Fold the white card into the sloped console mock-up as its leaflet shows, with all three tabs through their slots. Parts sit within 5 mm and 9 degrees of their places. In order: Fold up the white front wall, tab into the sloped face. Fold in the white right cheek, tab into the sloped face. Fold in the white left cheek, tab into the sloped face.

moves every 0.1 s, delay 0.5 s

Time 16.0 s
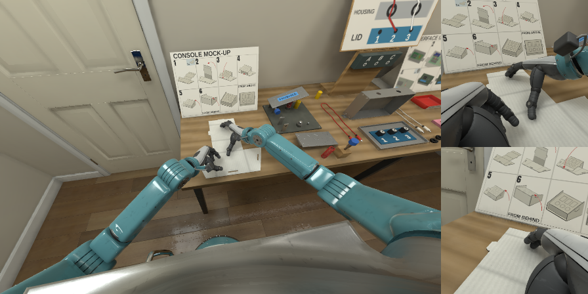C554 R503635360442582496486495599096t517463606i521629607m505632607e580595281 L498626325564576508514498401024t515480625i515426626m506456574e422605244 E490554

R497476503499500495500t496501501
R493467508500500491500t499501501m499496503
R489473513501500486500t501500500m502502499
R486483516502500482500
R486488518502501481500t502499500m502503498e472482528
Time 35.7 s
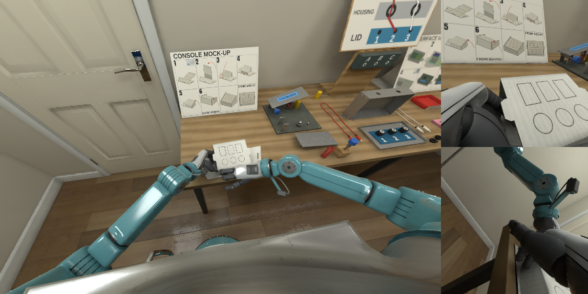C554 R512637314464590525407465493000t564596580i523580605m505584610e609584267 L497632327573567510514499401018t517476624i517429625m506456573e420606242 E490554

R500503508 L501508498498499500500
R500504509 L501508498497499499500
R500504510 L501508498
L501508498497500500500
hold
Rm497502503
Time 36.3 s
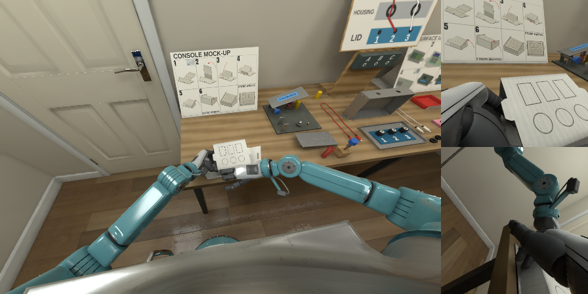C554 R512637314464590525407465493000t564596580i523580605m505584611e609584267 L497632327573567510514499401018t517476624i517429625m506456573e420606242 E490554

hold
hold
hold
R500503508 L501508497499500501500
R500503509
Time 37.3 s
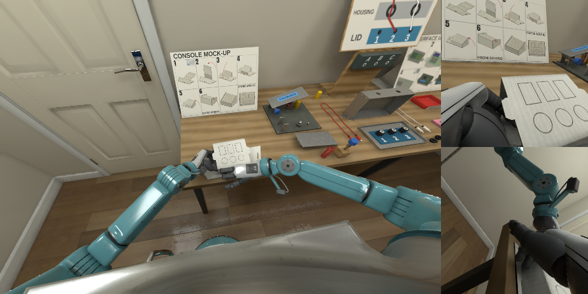C554 R512637315464590525407465492000t564596580i523580605m505584611e608585268 L497632328575566510515498401015t517474624i517430624m506456573e420606242 E490554

R500503510496503498500 L502508495500500498500
R500503509497503498500 L502509495500500498500
R500503509497502498500m497503503 L502509495500501498500
L503508495
L503508495
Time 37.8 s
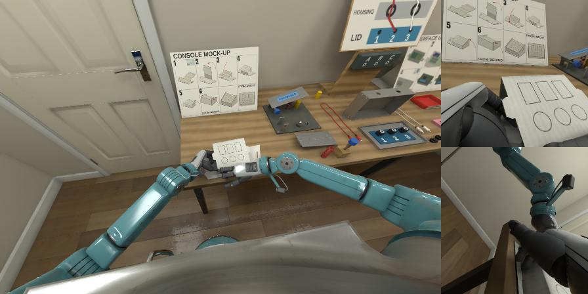C554 R512637316464591522407465493000t564596580i523580605m505583611e607585269 L497632328576564511515500401013t517471624i516429625m506456573e419606241 E490554

R499503508499503499500m496504503 L503508495498500501500
hold
hold
R500503504 L503508496i499498501
R501501499500503499500 L503508497t498511501i499497501
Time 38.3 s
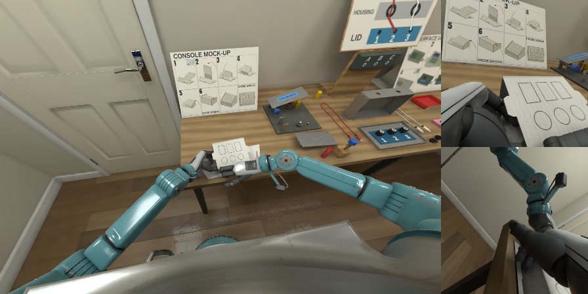C554 R512637316465592518406465494000t564596580i523580605m505583611e606585270 L497633328578561513515501401013t517470623i516428625m506456573e418606240 E490554

R502489493503503499500 Lt498512501i499496501m500500501
R503475491506502500500m498503501 Lt498512501
R509471501m500501499 Lt497512501i498494501
R513477516m502498498 Lt497513501i498492501
R509491522500500500500m503497498 L501505498t496514500i498492500
R502506517m501497498 L500503499t496512500i498491500
R499511509m501498499 L500500501499500501500t495508500i497492500
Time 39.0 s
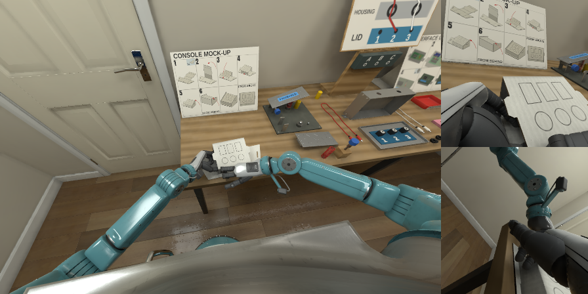C554 R513634314466591523406466494000t564596580i523580605m502587614e609584268 L497632327578561512515501401015t518473624i517429625m506457574e419606239 E490554

R500509503 L499497502501500501500i497493500
Rm501498500 L495497502t496503500i498495500
R501503499 L490497502t500493500i501506500m500500499
L482496501t502479497i503519497m500500497
L475493498t504468493i505530493e475491499
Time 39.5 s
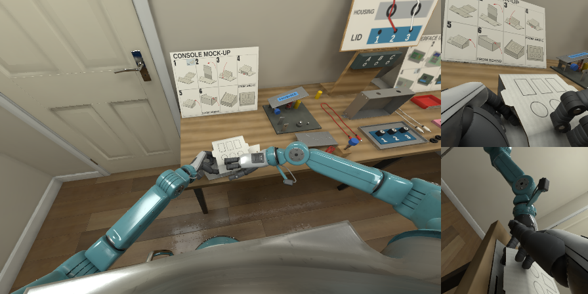C554 R516628320465590525406466494000t564596580i523580605m504585611e611579270 L498632327578561512515500401030t516485624i516424625m506456574e419606239 E490554

L469487495500500502500t501502501i500497501m500500501
R500500500 L469482495501501504500
R500494498m500500501 L477484497503502509500t499517503
R501488497 L487490499505502513500m500500501
R501490498 L495494500506502515500
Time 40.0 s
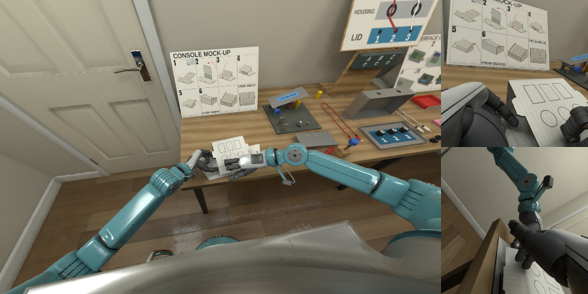C554 R516630320465590525406466494000t564596580i523580605m505584611e611580270 L492630327578562513515502401016t515475623i516432624m506457572e415605239 E490554

L499497501506503515500
L500498502506503516500
L501498502506502516500
L501498501506502515500
L501498501505502514500
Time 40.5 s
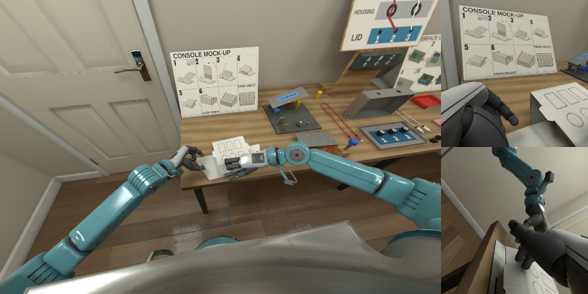C554 R516627319465590525406466494000t564596580i523580605m505584611e612579270 L480624326568572515512509401027t515482624i515424626m506457574e403600239 E490554

Rm499501500 L500499501503502509500
hold
hold
hold
hold
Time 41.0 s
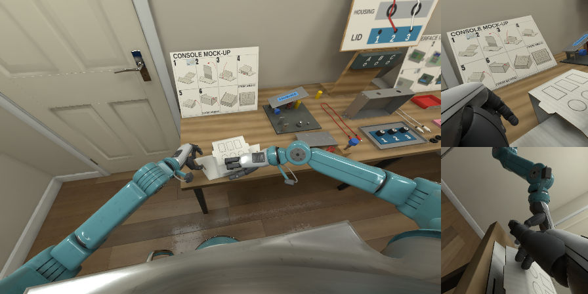C554 R516626319465590525406466494000t564596580i523580605m505584611e612579270 L479623327547586521503522403027t515483624i515424626m506457574e405600242 E490554

Li500499500
Lt500506501i500491499m500499505
Rm501500500 Lt499524500i501476497m498488524
Lt499538494i504459489m497454540
Lt500541486i506461486m498423529
Lt501531482i505471484m500427507
Li503485490m501456492
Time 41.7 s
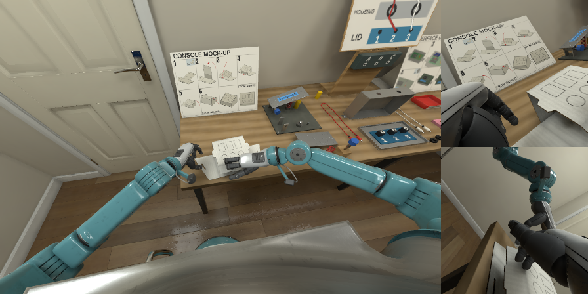C554 R516626319465590525406466494000t564596580i523580605m504584611e612579270 L479623327542588522501524403028t515483624i515424626m506457574e406600243 E490554

Rm500500499
hold
Lt500501499
Lt500499502i499503503m500507503
Rm500499501 Lt501493508i497510510m500538507
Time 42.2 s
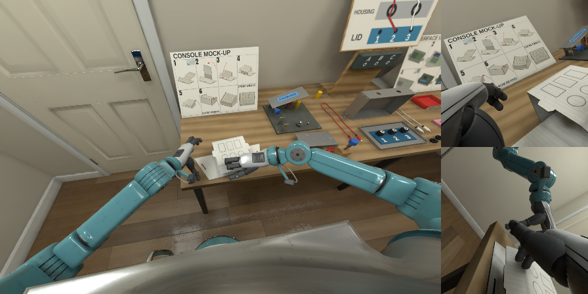C554 R516626319465590525406466494000t564596580i523580605m505584611e612579270 L479623327542588522501524403096t515529614i520377612m504386615e406600243 E490554

Lt501485513i495514512m501571490
Lt498481512i495520512m502572467
Lt501484508i497516508m502545461
Lt500490504
Rm499500500 Li500504502
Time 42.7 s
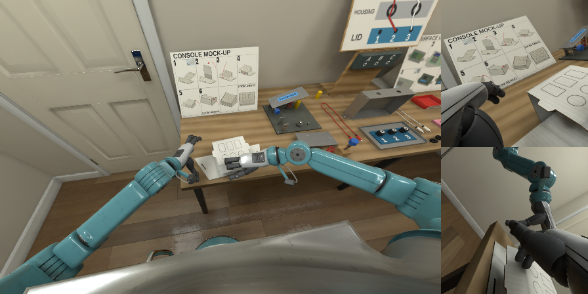C554 R516626319465590525406466494000t564596580i523580605m505584610e612579270 L479623327542588522501524403096t515535608i521372609m504375610e406600243 E490554

hold
hold
L502501499499499498500t500493501i500503501
L504503499498497495500t500487502i500508502
L505504499497497493500t500484501i500511501
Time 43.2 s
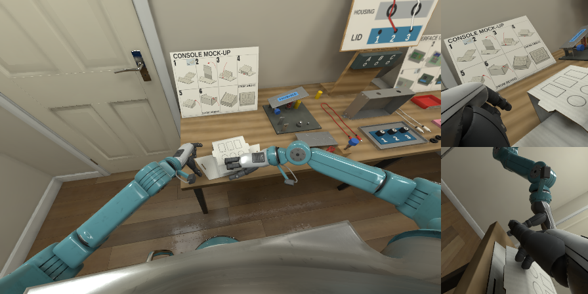C554 R516626319465590525406466494000t564596580i523580605m505584611e612579270 L479623327542588522501524403073t516513623i515393623m506456576e406600243 E490554

Rm501500500 L505504499497497493500t500487500i500513500
L504503498497497494500t500489500i500511500
L504503498497497494500t500489500i500512500
L504503499497497493500i500513500e502502498
L505504499497497493500i500512500e503502497
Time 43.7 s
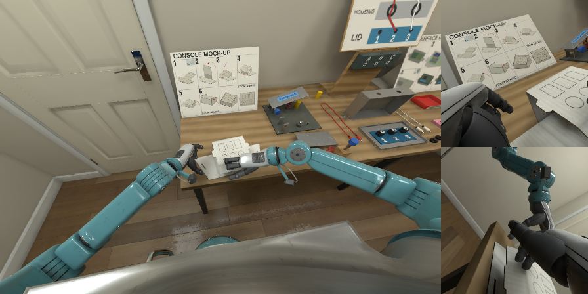C554 R516626319465590525406466494000t564596580i523580605m504584611e612579270 L480624327546586522504522403060t515503625i515400625m506457575e407601242 E490554

Rm500500501 L504504499497497494500t500497500i500505500
L504504498497497494500i500503500
L505503498497497493500t500497500
L505504499497497493500t500501500
L504504499497497494500t500493499i500508499m500500498
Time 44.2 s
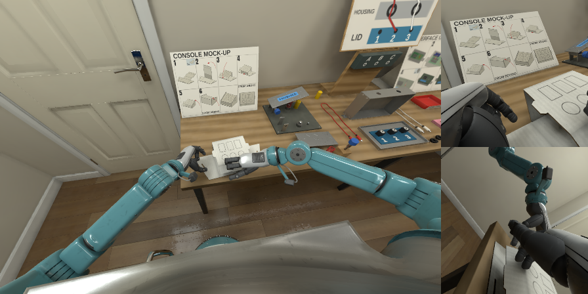C554 R516626319465590525406466494000t564596580i523580605m505584611e612578270 L483625326555581519512515402032t515486625i515421625m506457575e409602240 E490554

L504504499497497494500t500498500i500501500m500500499
L505503498497497493500t500494499i500505499
L505504498497497493500t500501500i500497500m500500501
Rm499500500 L504504498497497493500
L505504499497497494500
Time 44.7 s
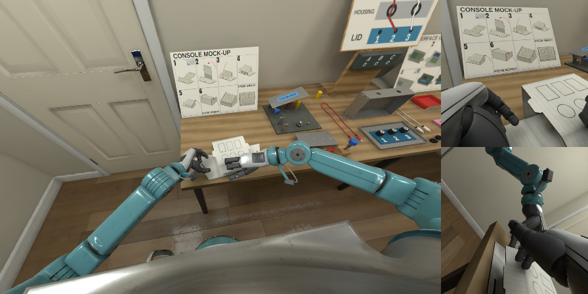C554 R516626319465590525406466494000t564596580i523580605m505584612e612579270 L485627325563575518518508402027t515483625i516425625m506457575e412604238 E490554

Rm500500499 L511504501
L518504504499499499500
L520504504
Rm500501500 L518504504
L514503503
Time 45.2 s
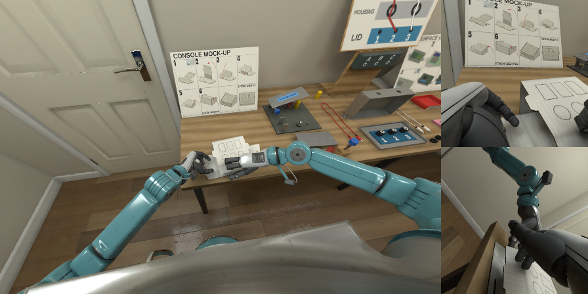C554 R516626319465590525406466494000t564596580i523580605m505584612e612579270 L488629324571568517524500403023t515480624i516427625m506457574e415606235 E490554

L511503503500500501500
L506505502
Rm500500501 L502506500500500501500
L500507500500500502500
R500498501499501500500 L500508499499500502500
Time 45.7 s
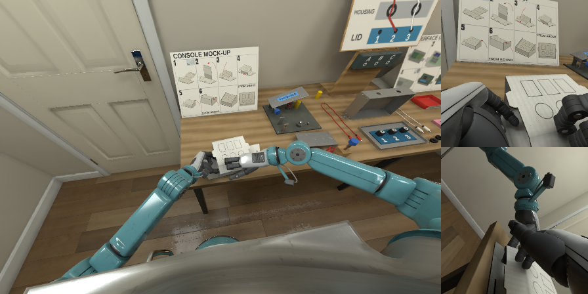C554 R516626319465590525406466494000t564596580i523580605m505584611e612579270 L497631326572567517526498403024t515481624i516426625m506457574e423608236 E490554

R500486503493503499500 L500508499t499500500
R500473505488506498500m500499500 Li498498501
R500466507485508497500 Lt498500500
R500464509484508497500 Lt497500500
R501464513484508497500
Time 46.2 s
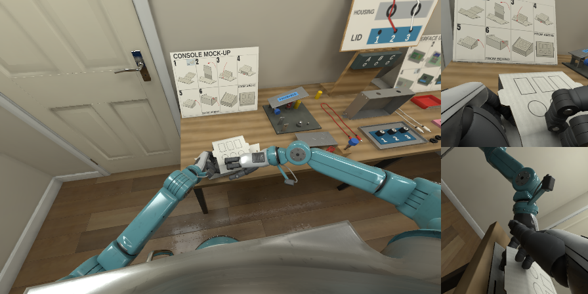C554 R516626319465590525406466494000t564596580i523580605m505585611e612579270 L499632327571568518526499403024t516481624i516427625m506457574e426608237 E490554

R501464515484508498500 Li497497500
R502466517484508498500 Lt497499500i497496500
R503468519484508497500
R504470520484508497500 L500509499
R505472522484508498500
